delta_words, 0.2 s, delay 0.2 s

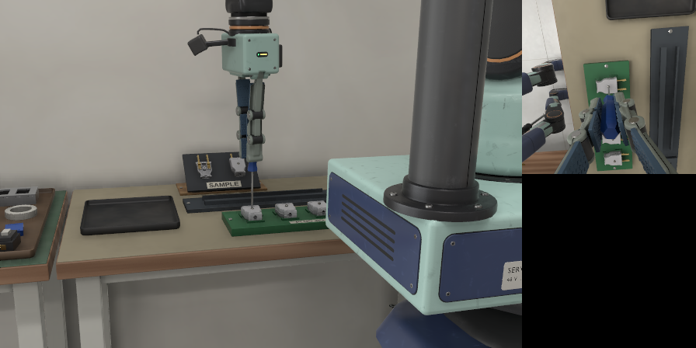R -15 192 931, 2 100 2, -42 -1 91, 17. Base. Camera 1179, 0 25 97, 100 -1 0

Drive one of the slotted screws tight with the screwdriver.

R down 1 away 2 cw 31 close 17
